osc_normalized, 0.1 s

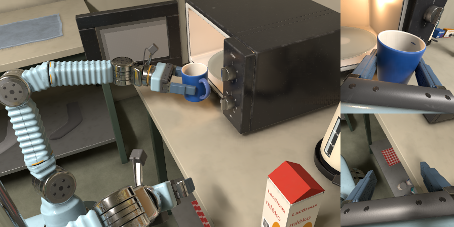R 353 -182 77, 50 56 -65, 86 -33 38, 94. L 559 147 113, 84 -52 -14, -53 -85 0, 77. Camera 238 -645 670, 23 75 -62, 93 -35 -9

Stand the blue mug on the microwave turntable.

[0.000, 0.000, 0.000, 0.000, 0.000, 0.000, -1.00, 0.024, 0.151, 0.002, -0.008, 0.006, 0.095, -0.28]
